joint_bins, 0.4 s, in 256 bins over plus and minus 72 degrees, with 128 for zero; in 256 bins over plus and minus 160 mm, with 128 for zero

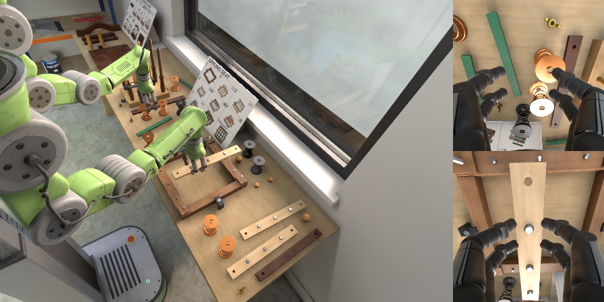R joints -26 -7 56 43 143 113 79, 477 -6 114, 0 -1 -100, 1 100 -1, 33, tips 18 -24 146, 18 26 146, -18 25 146, -18 -24 146. L joints 33 -3 54 41 143 112 21, 463 442 113, 0 0 -100, -1 100 0, 66, tips 18 41 147, 18 -41 147, -18 -41 147, -18 41 147. Torso joints 812. Base. Camera 192 -547 911, 42 51 -75, 83 -54 9

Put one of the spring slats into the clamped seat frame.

110 140 117 118 134 115 152 37 128 128 128 128 128 128 128 128 128 128 128 128 128 127 132 125 128 128 128 133 128 128 128 128 128 128 128 128 128 128 128 128 125 128 128 128
